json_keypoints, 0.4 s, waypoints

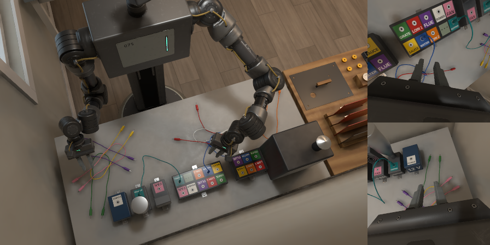R 411 -379 163, 65 0 -76, 0 -100 0, 26. L 523 171 142, 8 -38 -92, -64 -73 25, 26. Base. Camera 779 -93 1489, -31 12 -94, 32 95 2
{"right": {"points": [333.0, -379.2, 254.0, 410.7, -356.2, 162.6, 410.6, -402.2, 162.5]}, "left": {"points": [513.9, 217.0, 252.8, 508.7, 154.1, 148.2, 537.9, 187.7, 136.6]}, "base": [0.0, 0.0, 0.000]}

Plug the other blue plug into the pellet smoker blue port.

{"right": {"points": [333.1, -378.8, 253.5, 410.8, -355.8, 162.1, 410.7, -401.8, 161.9]}, "left": {"points": [547.1, 215.3, 235.2, 490.5, 167.6, 138.0, 501.6, 209.3, 122.0]}, "base": [-0.2, 0.0, 0.000]}
